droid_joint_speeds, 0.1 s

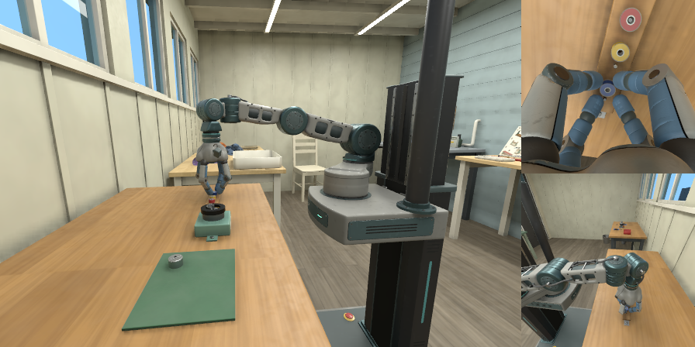R joints 129 -130 68 22 -30 90 61, 487 -86 35, 0 0 -100, 87 -50 0, 25, tips 0 -22 157, 22 0 157, 0 22 158, -22 0 157. Torso joints 541. Base. Camera 409 724 250, -10 -97 -20, -99 10 -1

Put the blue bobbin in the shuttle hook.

[0.04, -0.01, 0.06, -0.07, -0.03, 0.01, -0.02, 0.90, 0.000, 0.000, 0.000, 0.000, 0.000, 0.000, 0.000, -0.018, 0.000, 0.000, 0.000, 0.000, 0.000, 0.000, 0.000, 0.00]
